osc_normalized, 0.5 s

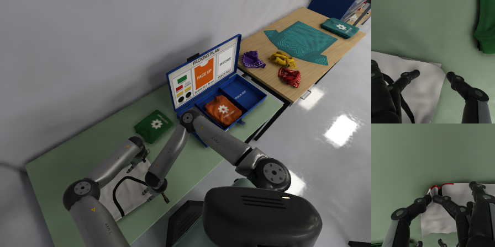R 392 50 36, 19 5 -98, 0 100 5, 0, tips 0 -12 144, 23 78 145, 0 6 144, -23 78 145. L 595 24 51, 21 1 -98, 0 -100 -1, 54, tips 0 37 145, 23 -103 129, 0 -35 147, -23 -103 129. Base. Camera 163 70 1053, 38 -36 -85, -66 -75 3

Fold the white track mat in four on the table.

[0.000, 0.000, 0.000, 0.000, 0.000, 0.000, 1.00, 0.000, 0.000, 0.000, 0.000, 0.000, 0.000, 0.000, 0.000, 0.000, 0.000, 0.000, 0.000, 0.001, 0.179, -0.076, 0.000, 0.000, 0.000, 0.10, 0.000, 0.000, 0.000, 0.000, 0.000, 0.000, 0.000, 0.000, 0.000, 0.000, 0.000, 0.000, 0.000, 0.000, 0.000]
